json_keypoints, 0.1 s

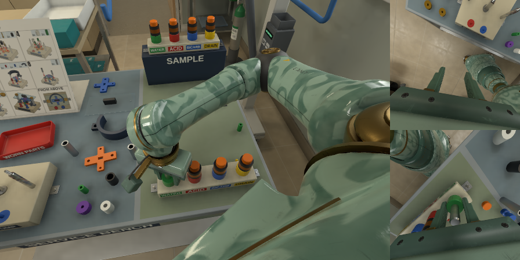R 326 -120 905, 0 0 -100, 86 52 0, 35. L 398 366 1082, 0 0 -100, -35 -94 0, 47. Base. Head -39 52. Camera 128 -47 1357, 48 -38 -79, -63 -78 0
{"right": {"points": [325.4, -120.5, 1024.5, 302.3, -134.5, 904.4, 349.4, -106.1, 904.6]}, "left": {"points": [398.8, 366.2, 1202.5, 386.9, 334.4, 1082.6, 410.0, 397.3, 1082.4]}, "base": [0.0, 0.0, 0.000], "head": [-0.676, 0.908]}

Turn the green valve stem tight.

{"right": {"points": [325.1, -120.6, 1024.3, 304.2, -121.6, 904.1, 348.4, -118.4, 904.6]}, "left": {"points": [399.1, 366.1, 1202.4, 387.1, 334.3, 1082.6, 410.2, 397.2, 1082.3]}}
